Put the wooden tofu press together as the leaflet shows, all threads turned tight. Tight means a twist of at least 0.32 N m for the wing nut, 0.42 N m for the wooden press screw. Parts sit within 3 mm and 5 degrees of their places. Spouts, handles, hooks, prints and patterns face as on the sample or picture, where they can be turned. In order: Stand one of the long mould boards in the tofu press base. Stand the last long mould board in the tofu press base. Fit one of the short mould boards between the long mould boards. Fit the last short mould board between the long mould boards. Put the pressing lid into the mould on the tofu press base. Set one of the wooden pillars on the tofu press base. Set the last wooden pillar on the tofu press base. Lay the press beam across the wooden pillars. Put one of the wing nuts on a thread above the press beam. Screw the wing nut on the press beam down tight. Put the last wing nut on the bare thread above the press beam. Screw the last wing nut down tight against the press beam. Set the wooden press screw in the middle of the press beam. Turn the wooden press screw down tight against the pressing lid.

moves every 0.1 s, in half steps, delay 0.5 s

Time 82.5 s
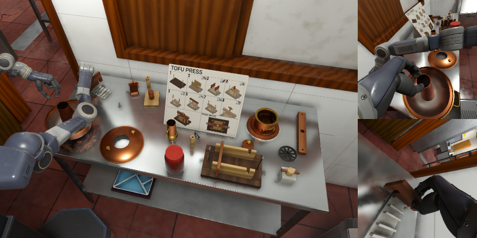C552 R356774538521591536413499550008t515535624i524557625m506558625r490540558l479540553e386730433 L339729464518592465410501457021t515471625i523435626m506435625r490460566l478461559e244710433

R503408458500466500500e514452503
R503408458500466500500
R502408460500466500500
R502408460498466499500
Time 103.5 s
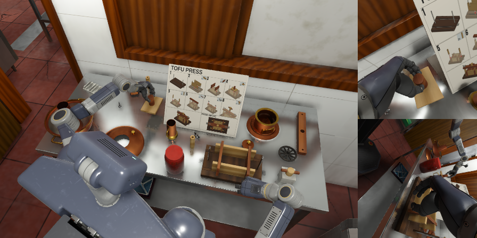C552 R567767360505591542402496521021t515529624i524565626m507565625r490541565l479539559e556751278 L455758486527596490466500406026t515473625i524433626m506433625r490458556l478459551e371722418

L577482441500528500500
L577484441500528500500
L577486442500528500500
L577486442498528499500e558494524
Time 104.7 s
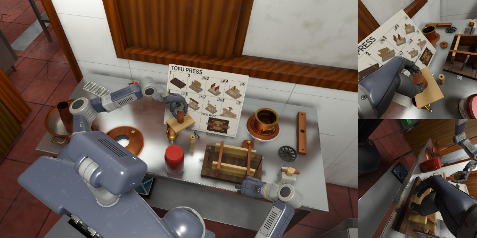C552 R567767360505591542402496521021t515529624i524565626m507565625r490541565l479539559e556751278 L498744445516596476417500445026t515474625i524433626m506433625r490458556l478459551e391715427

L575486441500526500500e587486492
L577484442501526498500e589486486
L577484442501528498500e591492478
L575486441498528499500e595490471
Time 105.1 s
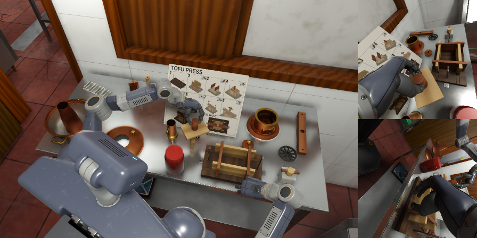C552 R567767360505591542402496521021t515529624i524565626m507565625r490541565l479539559e556751278 L515741432510596473407500463026t515474625i524433626m506433625r490458556l478459551e407713429

L575488441500526500500e590486464
L572496446501526498500
L568516453501526498500
L561540466501524498500
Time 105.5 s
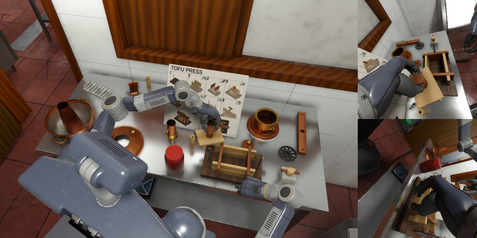C552 R567767360505591542402496521021t515529624i524565626m507565625r490541565l479539559e556751278 L532738420505596471401500483026t515474625i524433626m506433625r490458556l478459551e426711428

L551560479500522500500
L537560487498518499500
L523544492501512498500
L509524496501506498500
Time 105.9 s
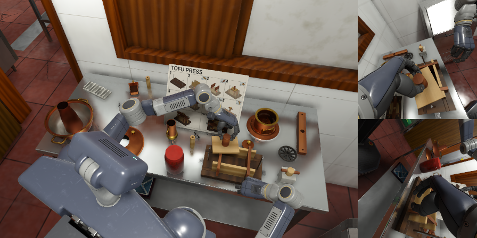C552 R567767360505591542402496521021t515529624i524565626m507565625r490541565l479539559e556751278 L549738408499596471400500504026t515474625i524433626m506433625r490458556l478459551e446708420

L500508500501502498500
L496500500
hold
hold
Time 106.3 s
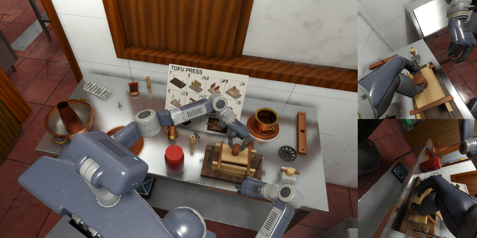C552 R567767360505591542402496521021t515529624i524565626m507565625r490541565l479539559e556751278 L560750403494595471402499520026t515474625i524433626m506433625r490458556l478459551e462711408

hold
hold
L493496501
hold
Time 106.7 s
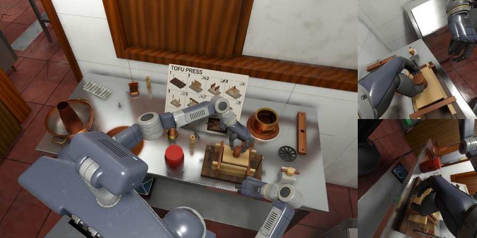C552 R567767360505591542402496521021t515529624i524565626m507565625r490541565l479539559e556751278 L561752403494596471402500521026t515474625i524433626m506433625r490458556l478459551e465712405

hold
hold
L495502497502502501500
L495508497
L494508499
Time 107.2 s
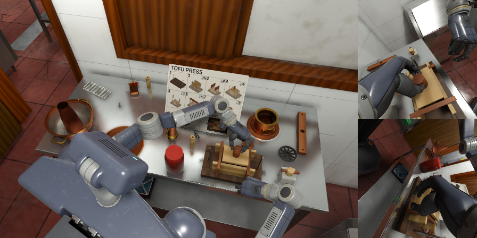C552 R567767360505591542402496521021t515529624i524565626m507565625r490541565l479539559e556751278 L561752404494596472402500521026t515474625i524433626m506433625r490458556l478459551e465712405

L496506500501500498500
L496506500
L495508497
L495508497
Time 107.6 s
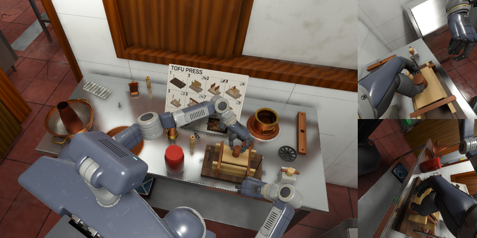C552 R567767360505591542402496521021t515529624i524565626m507565625r490541565l479539559e556751278 L560753403493596472402499522026t515474625i524433626m506433625r490458556l478459551e465713405

L496506500
L496502500t500484496i499510498m500507498r500499500l500499500
hold
hold
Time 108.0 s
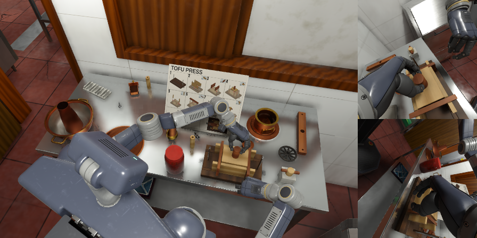C552 R567767360505591542402496521021t515529624i524565626m507565625r490541565l479539559e556751278 L560754404494596473402500522026t515474625i524433626m506433625r490458556l478459551e464714405

hold
L497512498
L497530498
L495544497
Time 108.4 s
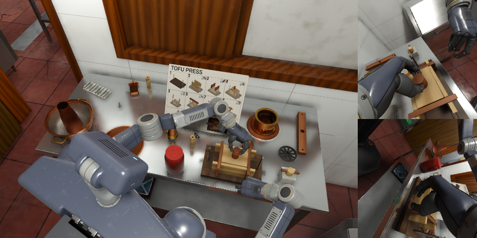C552 R567767360505591542402496521021t515529624i524565626m507565625r490541565l479539559e556751278 L560756404494596473402500522026t514473625i524433626m506433625r490457556l478458551e464714405

L497550498t502484496m500507497
L496550500e508518491
L494546499e507512492
L494534499e506510494
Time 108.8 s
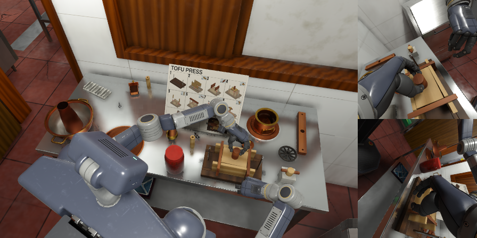C552 R567767360505591542402496521021t515529624i524565626m507565625r490541565l479539559e556751278 L560758404493596473402500522026t514474625i524433626m506433625r490457556l478458551e464715405

L497522498e508510491
hold
hold
hold
